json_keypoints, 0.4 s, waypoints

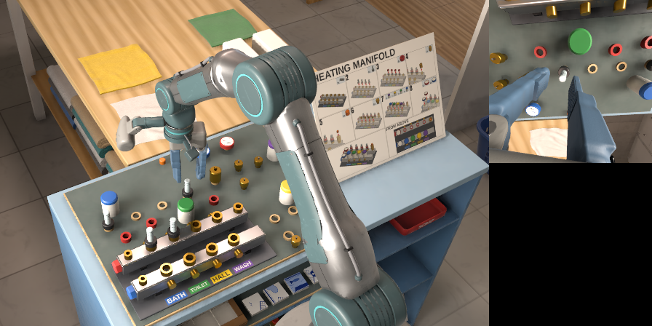R 608 45 92, -1 0 -100, 36 93 0, 36. Base. Camera -330 502 1172, 59 -40 -70, -52 -85 5
{"arm": {"points": [608.7, 45.2, 212.1, 598.0, 18.7, 92.1, 618.1, 71.5, 92.0]}, "base": [0.0, 0.0, 0.000]}

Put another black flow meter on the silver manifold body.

{"arm": {"points": [608.6, 44.3, 148.5, 597.9, 17.9, 28.6, 618.2, 70.6, 28.4]}, "base": [0.2, 0.2, 0.000]}
